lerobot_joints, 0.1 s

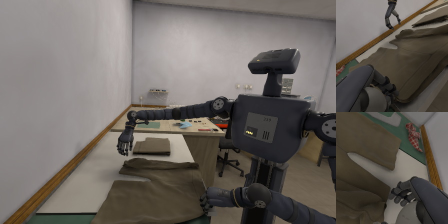R joints 24 71 -19 68 100 -72 -61, 487 -566 92, -5 -5 -100, 76 65 -7, 46, tips 15 16 124, 21 77 126, 4 77 125, -13 78 122, -27 80 109. L joints 13 26 -48 119 43 -52 -4, 362 -54 26, -2 -36 -93, -49 81 -31, 0, tips 11 -51 120, 21 -56 126, 4 -59 128, -13 -47 122, -28 -49 109. Torso joints 697. Base. Camera 869 265 532, -62 -76 -20, -78 62 6
{"right_j1.pos": 24.4, "right_j2.pos": 71.3, "right_j3.pos": -19.1, "right_j4.pos": 67.5, "right_j5.pos": 100.3, "right_j6.pos": -71.5, "right_j7.pos": -61.0, "right_grip.pos": 48, "right_thumb_x.pos": 14.8, "right_thumb_y.pos": 16.5, "right_thumb_z.pos": 124.1, "right_index_x.pos": 21.3, "right_index_y.pos": 77.3, "right_index_z.pos": 125.7, "right_middle_x.pos": 3.7, "right_middle_y.pos": 77.4, "right_middle_z.pos": 125.1, "right_ring_x.pos": -13.0, "right_ring_y.pos": 77.8, "right_ring_z.pos": 121.7, "right_little_x.pos": -27.3, "right_little_y.pos": 79.7, "right_little_z.pos": 109.0, "left_j1.pos": 12.6, "left_j2.pos": 25.7, "left_j3.pos": -48.0, "left_j4.pos": 118.8, "left_j5.pos": 42.8, "left_j6.pos": -51.8, "left_j7.pos": -4.2, "left_grip.pos": 0, "left_thumb_x.pos": 10.6, "left_thumb_y.pos": -51.2, "left_thumb_z.pos": 119.9, "left_index_x.pos": 21.1, "left_index_y.pos": -55.5, "left_index_z.pos": 126.4, "left_middle_x.pos": 3.9, "left_middle_y.pos": -58.5, "left_middle_z.pos": 127.9, "left_ring_x.pos": -12.6, "left_ring_y.pos": -47.2, "left_ring_z.pos": 121.7, "left_little_x.pos": -28.0, "left_little_y.pos": -48.8, "left_little_z.pos": 109.4, "t1.pos": 697.1, "forward.pos": 0.0, "left.pos": 0.0, "turn_left.pos": 0.0}

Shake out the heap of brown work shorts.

{"right_j1.pos": 19.6, "right_j2.pos": 72.8, "right_j3.pos": -15.9, "right_j4.pos": 66.3, "right_j5.pos": 105.6, "right_j6.pos": -70.1, "right_j7.pos": -64.7, "right_grip.pos": 48, "right_thumb_x.pos": 14.9, "right_thumb_y.pos": 16.4, "right_thumb_z.pos": 124.1, "right_index_x.pos": 21.2, "right_index_y.pos": 76.8, "right_index_z.pos": 125.7, "right_middle_x.pos": 3.7, "right_middle_y.pos": 76.6, "right_middle_z.pos": 125.0, "right_ring_x.pos": -13.0, "right_ring_y.pos": 78.0, "right_ring_z.pos": 121.7, "right_little_x.pos": -27.3, "right_little_y.pos": 79.2, "right_little_z.pos": 109.0, "left_j1.pos": 12.7, "left_j2.pos": 25.7, "left_j3.pos": -48.0, "left_j4.pos": 118.7, "left_j5.pos": 42.9, "left_j6.pos": -51.8, "left_j7.pos": -4.2, "left_grip.pos": 0, "left_thumb_x.pos": 19.7, "left_thumb_y.pos": -73.3, "left_thumb_z.pos": 107.2, "left_index_x.pos": 19.6, "left_index_y.pos": -32.9, "left_index_z.pos": 116.1, "left_middle_x.pos": 4.7, "left_middle_y.pos": -43.2, "left_middle_z.pos": 119.7, "left_ring_x.pos": -12.6, "left_ring_y.pos": -47.2, "left_ring_z.pos": 121.7, "left_little_x.pos": -28.0, "left_little_y.pos": -49.3, "left_little_z.pos": 109.4, "t1.pos": 697.1, "forward.pos": 0.0, "left.pos": 0.0, "turn_left.pos": 0.0}
